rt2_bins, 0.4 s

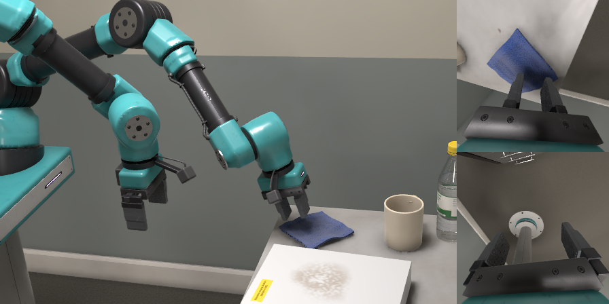R 573 -210 925, 0 0 -100, 0 -100 0, 94. L 804 32 805, 27 4 -96, -96 10 -27, 33. Camera 1155 -1371 1643, -30 85 -43, 95 29 -8

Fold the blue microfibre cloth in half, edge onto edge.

0 128 128 128 128 128 128 0 130 141 125 126 141 70 165
